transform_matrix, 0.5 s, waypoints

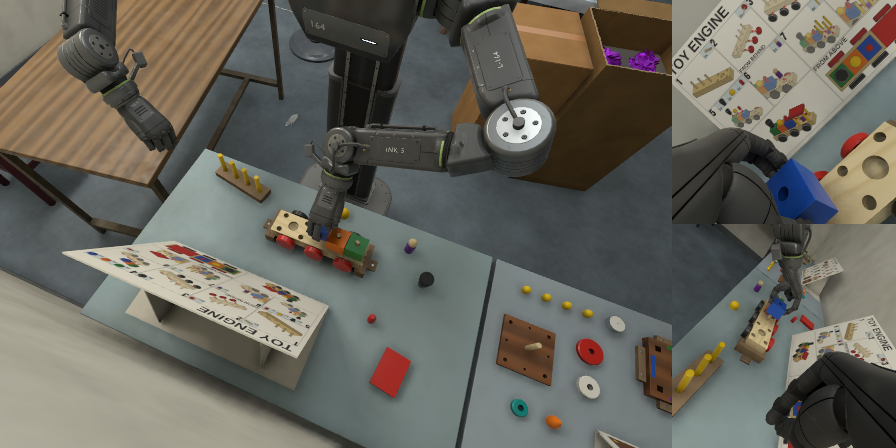R 452 -269 207, 0 0 -100, 26 97 0, 0, tips 9 40 101, 18 39 104, 6 37 57, -8 34 51, -18 33 46. L 453 89 116, 0 4 -100, -100 1 0, 39, tips 14 -12 105, 20 -65 105, 5 -64 105, -8 -35 47, -18 -35 43. Base. Camera 780 215 801, -44 -12 -89, -38 92 6
right matrix: -0.965 0.261 -0.001 0.452 0.261 0.965 0.003 -0.269 0.002 0.003 -1.000 0.207; gripper: 0.000; thumb: 0.009 0.040 0.101; index: 0.018 0.039 0.104; middle: 0.006 0.037 0.057; ring: -0.008 0.034 0.051; little: -0.018 0.033 0.046
left matrix: -0.008 -1.000 -0.002 0.453 -0.999 0.008 0.036 0.089 -0.036 0.002 -0.999 0.116; gripper: 0.039; thumb: 0.014 -0.012 0.105; index: 0.020 -0.065 0.105; middle: 0.005 -0.064 0.105; ring: -0.008 -0.035 0.047; little: -0.018 -0.035 0.043
base: 0.000 0.000 0.000

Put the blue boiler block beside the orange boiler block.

right matrix: -0.965 0.261 -0.001 0.452 0.261 0.965 0.003 -0.270 0.002 0.003 -1.000 0.207; thumb: 0.010 0.039 0.101; index: 0.018 0.040 0.105; little: -0.018 0.034 0.046
left matrix: -0.008 -1.000 -0.002 0.454 -0.999 0.008 0.035 0.090 -0.035 0.002 -0.999 0.106; gripper: 0.024; thumb: 0.014 -0.031 0.101; index: 0.020 -0.056 0.104; middle: 0.005 -0.054 0.102; ring: -0.009 -0.036 0.047
